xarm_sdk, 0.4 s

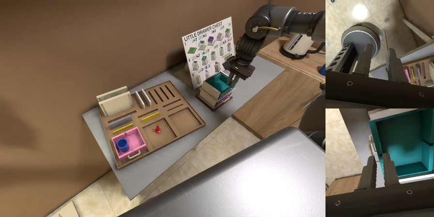R 458 -554 149, 1 0 -100, 98 22 1, 13. L 399 384 348, 0 0 -100, 87 -50 0, 26. Base. Camera 118 -32 642, 55 -26 -79, -42 -91 0
right.set_servo_cartesian([458.2, -553.8, 148.6, 179.5, 0.0, 102.7])
right.set_gripper_position(103)
left.set_servo_cartesian([399.4, 384.3, 347.7, 179.9, 0.1, 60.1])
left.set_gripper_position(200)
base.move(0.0, 0.0, 0.0)

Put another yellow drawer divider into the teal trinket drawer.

right.set_servo_cartesian([468.7, -484.1, 170.2, 180.1, 0.1, 100.7])
right.set_gripper_position(172)
left.set_servo_cartesian([399.3, 384.6, 347.7, 179.9, 0.1, 60.1])
